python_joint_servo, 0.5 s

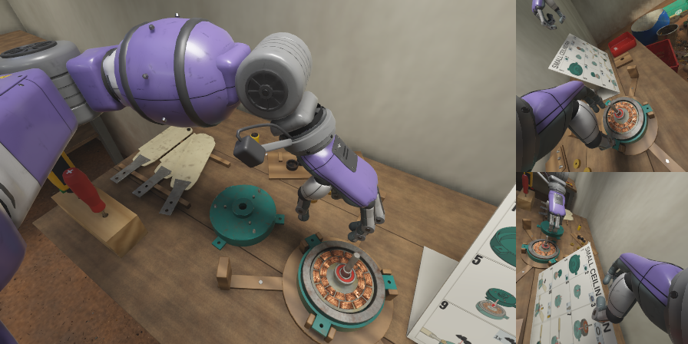R joints 101 75 -43 99 108 -88 -26, 462 -331 322, 0 0 -100, 61 79 0, 16, tips 17 25 106, 17 69 108, 6 44 74, -10 40 66. L joints 104 53 -75 129 89 -63 -3, 382 59 175, -2 3 -100, -22 98 3, 58, tips 15 -10 124, 24 -84 125, 6 -84 125, -10 -40 66. Torso joints 411. Base. Head 32 47. Camera 160 43 491, 58 36 -73, 53 -85 0
right.servo_j([1.765, 1.308, -0.744, 1.720, 1.887, -1.542, -0.448])
right.gripper.move(0.016)
right.move_thumb(0.017, 0.025, 0.106)
right.move_index(0.017, 0.069, 0.108)
right.move_middle(0.006, 0.044, 0.074)
right.move_ring(-0.010, 0.040, 0.066)
left.servo_j([1.820, 0.930, -1.307, 2.255, 1.555, -1.102, -0.052])
left.gripper.move(0.058)
left.move_thumb(0.015, -0.010, 0.124)
left.move_index(0.024, -0.084, 0.125)
left.move_middle(0.006, -0.084, 0.125)
left.move_ring(-0.010, -0.040, 0.066)
torso.move(0.411)
base.move(0.000, 0.000, 0.000)
head.move(0.564, 0.819)

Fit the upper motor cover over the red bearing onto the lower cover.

right.servo_j([1.764, 1.308, -0.745, 1.720, 1.886, -1.542, -0.449])
right.move_middle(0.006, 0.043, 0.074)
left.servo_j([1.640, 1.207, -1.291, 2.122, 1.761, -1.018, -0.637])
left.gripper.move(0.059)
left.move_thumb(0.015, -0.009, 0.124)
left.move_ring(-0.010, -0.040, 0.065)
